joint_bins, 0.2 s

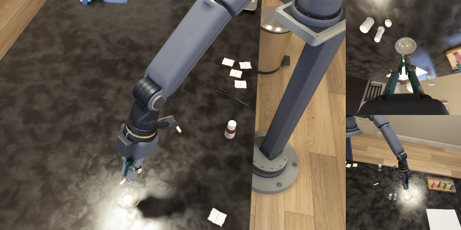R joints -5 68 2 59 -1 33 -2, 751 74 108, 35 6 -94, -14 99 1, 5. Camera 844 403 764, -33 -50 -80, -83 55 -1

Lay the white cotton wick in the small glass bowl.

124 151 126 93 128 145 132 10
